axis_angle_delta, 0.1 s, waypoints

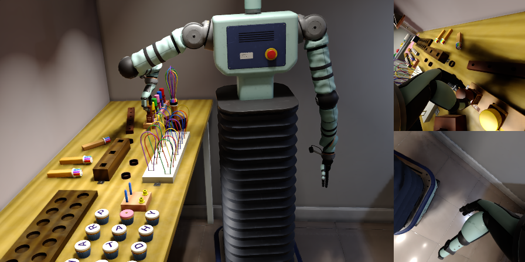R 56 -335 555, -67 24 -70, 64 -27 -72, 81, tips 13 -10 103, 18 89 104, 3 90 105. L 244 484 920, 18 -9 -98, 89 -40 20, 20, tips 13 -23 104, 20 -55 105, 5 -55 105. Base. Camera -1761 230 1588, 93 1 -37, -1 -100 -6

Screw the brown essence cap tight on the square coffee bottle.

right position: 0.0 0.0 0.0; rotation: 0.39 0.92 0.01 0.2; thumb: 0.0 0.0 0.0; index: 0.0 0.0 0.0; middle: 0.0 0.0 0.0
left position: 0.1 0.0 0.1; rotation: 0.00 -0.06 1.00 1.6; gripper: 0.5; thumb: 0.0 -0.2 0.0; index: 0.0 0.1 -0.1; middle: 0.0 0.1 0.0
base: 0.0 0.0 0.0
